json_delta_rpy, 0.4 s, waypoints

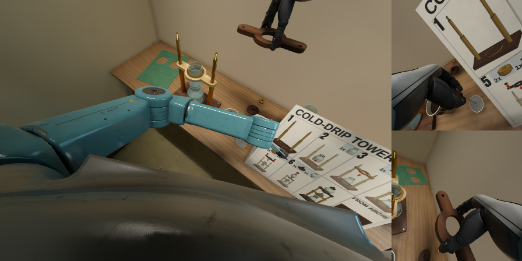R 592 -119 1122, 0 0 -100, 98 20 0, 86, tips 15 -3 124, 21 98 127, 4 97 125. L 387 -159 863, 0 0 -100, -96 29 1, 14, tips 15 -31 124, 21 -60 125, 4 -61 125. Base. Camera 126 12 1349, 43 9 -90, 20 -98 0

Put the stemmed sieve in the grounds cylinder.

{"right": {"position": {"x": 0.0, "y": 0.0, "z": 0.2}, "grip": 0.74, "thumb": {"thumb_x": 0.5, "thumb_y": 17.9, "thumb_z": 1.2}, "index": {"index_x": -0.5, "index_y": -7.8, "index_z": 1.9}, "middle": {"middle_x": 0.0, "middle_y": -7.8, "middle_z": 0.4}}, "left": {"grip": 0.00, "thumb": {"thumb_x": 0.0, "thumb_y": -2.5, "thumb_z": 0.2}, "index": {"index_x": 0.1, "index_y": 3.4, "index_z": 0.2}, "middle": {"middle_x": 0.0, "middle_y": 1.1, "middle_z": 0.2}}, "base": {"forward": -0.1, "left": -0.2, "turn_left": 0.0}}
